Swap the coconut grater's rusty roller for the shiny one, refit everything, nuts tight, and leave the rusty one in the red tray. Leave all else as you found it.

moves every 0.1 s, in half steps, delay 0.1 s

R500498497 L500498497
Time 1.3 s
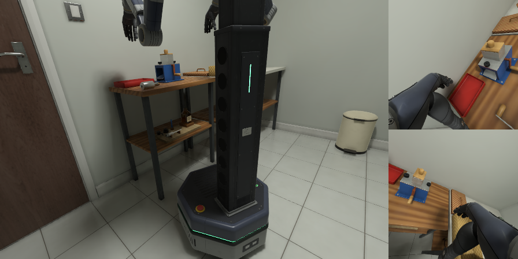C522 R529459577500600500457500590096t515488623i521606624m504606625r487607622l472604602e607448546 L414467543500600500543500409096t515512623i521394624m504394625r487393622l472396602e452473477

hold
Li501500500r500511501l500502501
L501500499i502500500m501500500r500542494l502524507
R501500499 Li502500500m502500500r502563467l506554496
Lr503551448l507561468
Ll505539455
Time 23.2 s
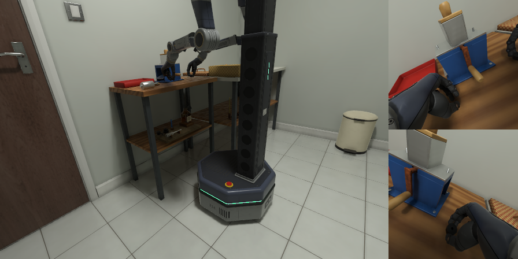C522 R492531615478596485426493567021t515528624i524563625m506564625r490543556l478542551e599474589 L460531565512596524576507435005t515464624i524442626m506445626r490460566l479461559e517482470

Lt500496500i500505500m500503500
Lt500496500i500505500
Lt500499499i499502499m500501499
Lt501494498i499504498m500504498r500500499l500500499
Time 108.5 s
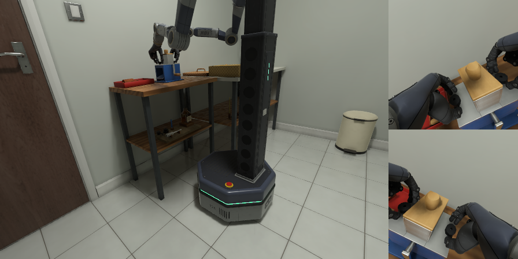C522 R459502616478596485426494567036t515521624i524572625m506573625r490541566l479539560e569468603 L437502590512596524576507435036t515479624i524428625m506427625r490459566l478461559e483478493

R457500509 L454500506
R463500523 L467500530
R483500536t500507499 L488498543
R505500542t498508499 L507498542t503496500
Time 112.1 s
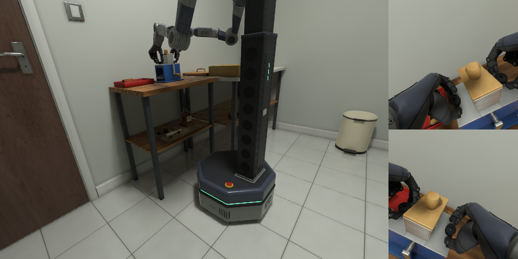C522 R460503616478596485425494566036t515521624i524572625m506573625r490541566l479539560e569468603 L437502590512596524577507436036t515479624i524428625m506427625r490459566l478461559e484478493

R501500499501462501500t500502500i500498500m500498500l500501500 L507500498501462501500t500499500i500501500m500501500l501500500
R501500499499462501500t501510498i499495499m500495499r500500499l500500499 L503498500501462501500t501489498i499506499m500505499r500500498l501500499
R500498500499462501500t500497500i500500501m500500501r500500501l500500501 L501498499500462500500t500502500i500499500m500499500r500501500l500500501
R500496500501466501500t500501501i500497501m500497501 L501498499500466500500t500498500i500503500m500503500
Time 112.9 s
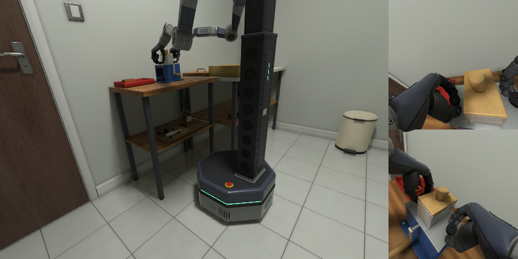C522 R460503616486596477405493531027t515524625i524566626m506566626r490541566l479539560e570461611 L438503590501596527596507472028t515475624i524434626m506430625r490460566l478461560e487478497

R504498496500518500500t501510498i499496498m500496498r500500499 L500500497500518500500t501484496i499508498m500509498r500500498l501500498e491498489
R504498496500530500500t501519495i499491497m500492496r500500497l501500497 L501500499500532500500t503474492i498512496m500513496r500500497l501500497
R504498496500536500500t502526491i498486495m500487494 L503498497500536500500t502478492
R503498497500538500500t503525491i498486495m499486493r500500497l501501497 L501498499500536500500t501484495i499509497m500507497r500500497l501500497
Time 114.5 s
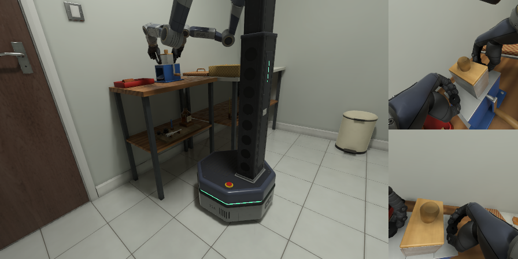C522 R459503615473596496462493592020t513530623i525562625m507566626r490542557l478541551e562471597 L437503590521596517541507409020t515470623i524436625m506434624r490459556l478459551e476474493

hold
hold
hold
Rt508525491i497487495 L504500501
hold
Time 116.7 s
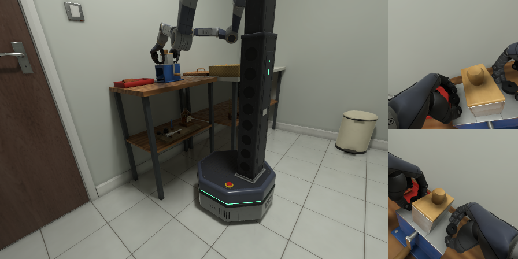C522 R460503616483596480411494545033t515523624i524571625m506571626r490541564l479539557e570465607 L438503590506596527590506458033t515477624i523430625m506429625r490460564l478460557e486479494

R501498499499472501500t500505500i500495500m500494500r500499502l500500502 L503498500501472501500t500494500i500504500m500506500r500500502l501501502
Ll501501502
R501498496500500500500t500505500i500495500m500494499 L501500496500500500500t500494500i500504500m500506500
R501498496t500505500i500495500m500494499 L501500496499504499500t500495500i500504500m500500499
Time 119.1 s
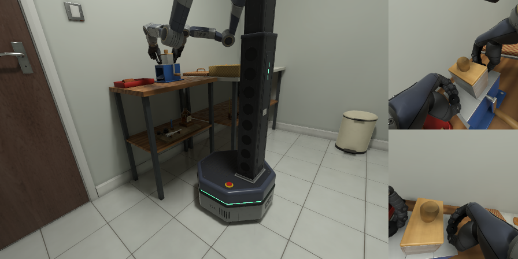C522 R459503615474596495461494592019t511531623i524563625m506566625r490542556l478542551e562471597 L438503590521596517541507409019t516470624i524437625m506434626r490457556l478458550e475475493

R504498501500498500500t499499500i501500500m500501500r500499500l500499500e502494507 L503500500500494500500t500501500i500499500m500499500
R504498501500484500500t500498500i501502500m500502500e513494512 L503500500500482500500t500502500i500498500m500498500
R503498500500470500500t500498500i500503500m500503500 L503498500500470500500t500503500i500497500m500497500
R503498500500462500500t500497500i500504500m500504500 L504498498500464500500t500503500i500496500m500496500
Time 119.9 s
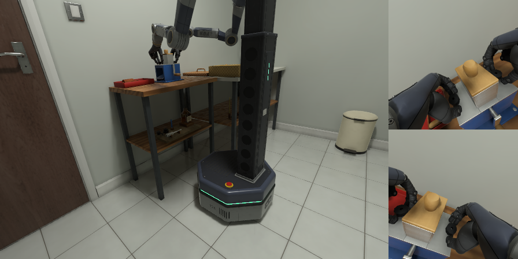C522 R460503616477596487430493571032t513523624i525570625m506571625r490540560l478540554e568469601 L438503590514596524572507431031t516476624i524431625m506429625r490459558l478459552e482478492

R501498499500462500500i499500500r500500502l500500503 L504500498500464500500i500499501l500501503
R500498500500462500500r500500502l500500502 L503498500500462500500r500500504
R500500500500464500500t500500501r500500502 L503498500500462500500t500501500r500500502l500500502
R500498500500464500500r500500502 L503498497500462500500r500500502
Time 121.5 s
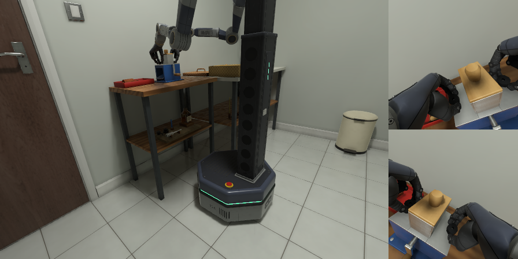C522 R460503615478596483423494564019t510531623i525563625m506567625r490540562l479539556e570466605 L438503591511596525579507439018t517469624i523437626m505435625r490460563l479460556e485478493

R503498500503538500500t512525491r500500497l500500498 L500500497500538500500t499475490r500500497l500500498e471492496
R504498501501538501500 L501500499500538500500
R504498501500540500500t515525491i497487495m499484493r500501497l500501498 L501500499499538499500t497474490m501512495r500500497l500499498
R504498501500540500500 L501500499499538499500
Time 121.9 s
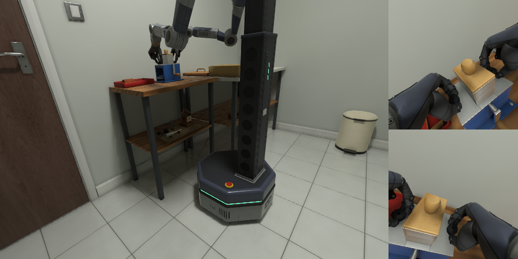C522 R460503615475596490443493582019t507531623i525563625m507567626r490540559l479539554e567470600 L438503590517596521559507419018t519469624i523437626m505435625r490460559l479460554e480477492

R504500498500536500500t517525491l500501498e473496494 L501500499500536500500
R504498498500524500500t518526490r499501498 L501498499500522500500t495474490i499515495r499499498l500499498
hold
Rt519525490i496486495r499501499l500501499 L504498498
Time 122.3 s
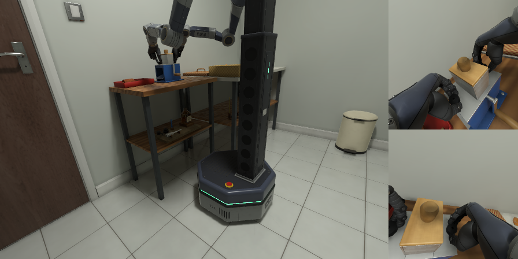C522 R460503615474596496461493592019t507531623i525563625m508567626r490541557l479541552e562470598 L437503590521596517542507409018t520470624i524438625m505436624r490459557l479459552e475474493

Rt520525490m498483492r500502499 Lt493474490i497513495r500498499
R503498500t515519494i497489497m498487495r500501500 Lt495480493i498510497m500509497r500499500
Rt505507499i500496499m499496499 L504498498500504500500t498493498i499503499m500503499
R503498500500504500500t499500500i501501500m501501500r500499500l500499501 Lt500501500i500499500m500499500r500501500
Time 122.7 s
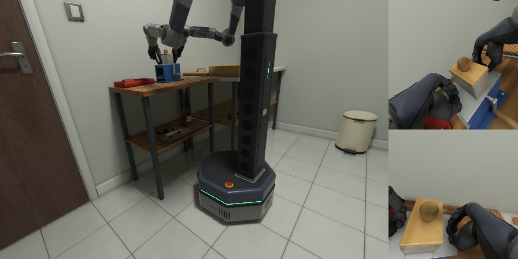C522 R460503615474596496461493592020t508531623i524564626m507567625r490543556l478542551e562470598 L437503590521596517542507409018t519470624i525438625m505435624r490458556l478459551e475474493

Rt499498500i500502500m501503500r500499500 Lt500502500i500498500m500498500r500501500
R503494497500500500500t500497500i500503500m501504500 L504494498500500500500t500503500i500497500m500497500
R506468497t501496500i500504500m500504500 L504468496t500504500i500496500m500496500
R514438497501498501500t503495500i499504499r500499502l501500502 L507438487500496500500t498505500i500494500m501496500r500501502l500501502
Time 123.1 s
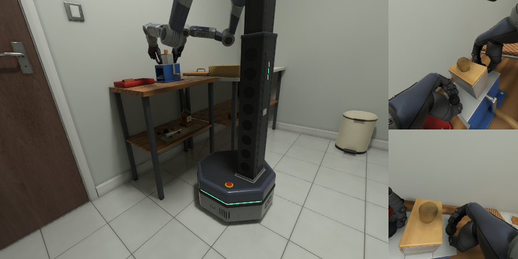C522 R460502615474596496462494592026t507528623i525567626m508570626r490542556l478541552e562470598 L438502590521596516541507409024t520472624i525435626m505431625r490459556l478459551e475474493

R542432493500486500500t505492501i499507500m499504500r500499504l500500503 L514430458500486500500t497508500i499491500m501492500r500501503l500501503
R573440488500474500500t506495501i499504500m499501500l500499503e561512502 L521438430500476500500t496504500i499495499m501496500r500499505l501503504
R590448485500470500500t505494501i499505500m499504500r500499506l501498503e579518491 L527446414500470500500t497506500i499494499m501496500r500500506l501501505
R596452485500468500500l501498503e580520478 L530452405500468500500t498504500i500496500
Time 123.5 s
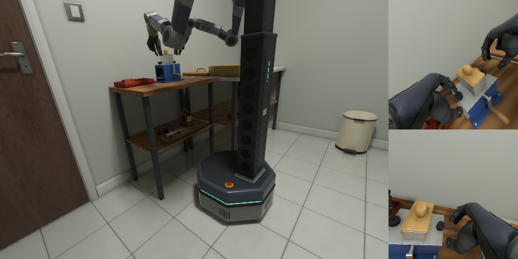C522 R471488614474596493451493587038t512521624i524573625m507574626r490541560l478540555e569471599 L441488580519596519552507415038t517479624i524427625m506425625r490459560l479461555e478476489

R596456485500468500500t502495500i500505500m500504499r500500504l501499503e575518471 L528456404500468500500t499505500i500495500m500497500r500501504l500500503
R593460485499470499500t501497500i500503500r500500502e568514470 L527460408499468499500t499504500i500496500m500497500r500500502
R580464487499472499500t501497500i500503500m500503500r500500502l500500502 L522466420499474499500r500500502l500500502
R565472489499476499500t500498500r500500501 L518472436499480499500
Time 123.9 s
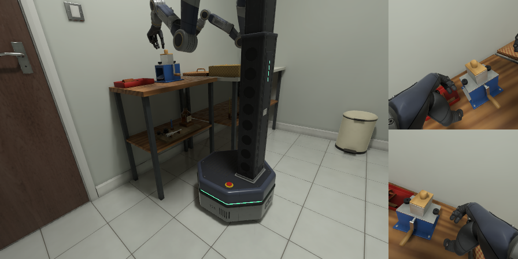C522 R491478611476596487432493573047t515516624i524578625m507578625r490540565l479538558e585475593 L447479560513596524571507430048t515484624i524421625m506422625r490460565l479461558e492482482

R536484493l500501501 L510484463499488499500t500501500
R511496497500496500500 L504494487
hold
L500500500500500500500
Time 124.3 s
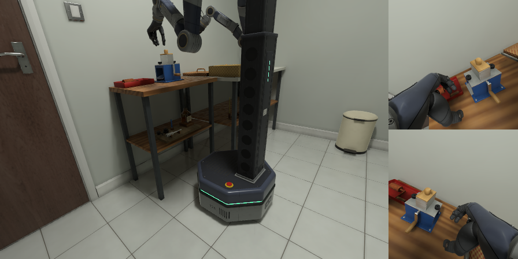C522 R498476609477596485426493567050t515515624i524579625m507579625r490540566l478539559e591476589 L448476553512596524576507435049t515485624i524421625m506421625r490460566l479461560e497483480

L501500499
R503498497
hold
hold
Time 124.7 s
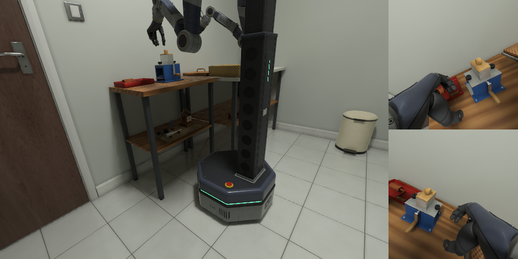C522 R498476609477596485426493567050t515515624i524579625m507579625r490540566l478539559e591476589 L448476553512596524576507435049t515485624i524421625m506421625r490460566l479461560e497483480

L500500497
hold
L500498497
hold
hold
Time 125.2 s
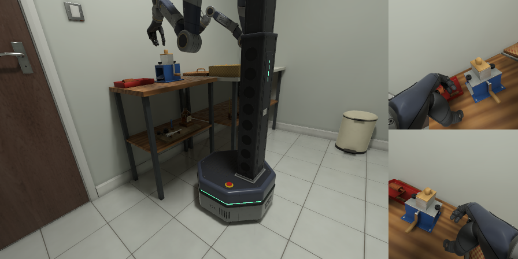C522 R498476609477596485426493567050t515515624i524579625m507579625r490540566l478539559e591476589 L448476553512596524576507435049t515485624i524421625m506421625r490460566l479461560e497483480

hold
L501500499
hold
hold
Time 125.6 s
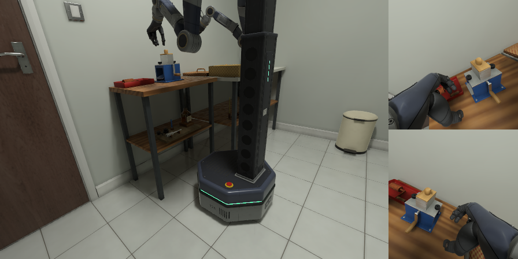C522 R498476609477596485426493567050t515515624i524579625m507579625r490540566l478539559e591476589 L448476553512596524576507435049t515485624i524421625m506421625r490460566l479461560e496483480

hold
hold
hold
hold
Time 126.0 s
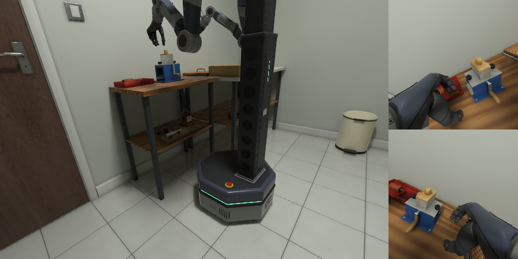C522 R498476609477596485426493567050t515515624i524579625m507579625r490540566l478539559e591476589 L448476553512596524576507435049t515485624i524421625m506421625r490460566l479461560e497483480

done
